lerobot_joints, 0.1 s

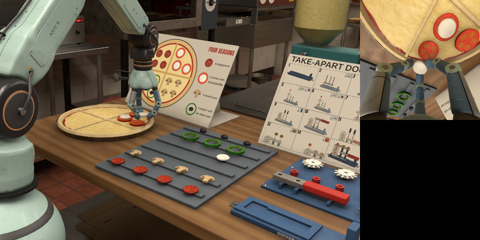R joints -16 32 91 -2 50 13, 516 146 60, 0 0 -100, 100 6 0, 28, tips 0 -23 145, 19 10 145, -19 11 145. Torso joints 289. Base. Camera -391 -812 500, 71 62 -33, 67 -74 3
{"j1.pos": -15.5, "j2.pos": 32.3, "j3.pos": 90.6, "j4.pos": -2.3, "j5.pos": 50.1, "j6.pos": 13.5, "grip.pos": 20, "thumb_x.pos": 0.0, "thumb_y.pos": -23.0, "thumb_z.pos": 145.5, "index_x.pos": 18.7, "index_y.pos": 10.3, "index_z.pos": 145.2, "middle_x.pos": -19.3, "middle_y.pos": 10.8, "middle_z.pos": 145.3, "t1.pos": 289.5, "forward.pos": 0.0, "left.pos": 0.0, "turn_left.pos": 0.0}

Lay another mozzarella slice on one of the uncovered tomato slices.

{"j1.pos": -17.7, "j2.pos": 34.1, "j3.pos": 88.7, "j4.pos": -1.8, "j5.pos": 50.1, "j6.pos": 15.8, "grip.pos": 9, "thumb_x.pos": 0.0, "thumb_y.pos": -17.2, "thumb_z.pos": 143.3, "index_x.pos": 10.9, "index_y.pos": 6.3, "index_z.pos": 141.5, "middle_x.pos": -11.6, "middle_y.pos": 6.6, "middle_z.pos": 142.1, "t1.pos": 289.4, "forward.pos": -0.1, "left.pos": 0.2, "turn_left.pos": 0.0}
